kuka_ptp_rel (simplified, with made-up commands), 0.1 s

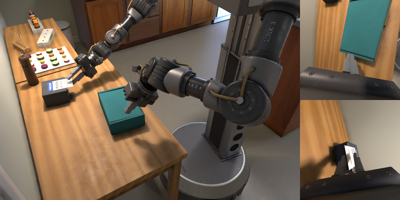R joints 20 27 -44 63 0 11 -46, 640 -235 78, 84 46 -28, 32 -1 95, 23. L joints 35 30 -71 107 -38 -59 20, 472 94 110, 48 -26 -84, -87 1 -49, 0. Torso joints 858. Base. Camera 625 727 707, -27 -71 -65, -93 37 -2

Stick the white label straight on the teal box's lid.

R: GRIP(0.0)
L: PTP_REL {A1 0.01, A2 -0.02, A3 0.01, A4 -0.06, A5 -0.01, A6 0.04, A7 0.00}
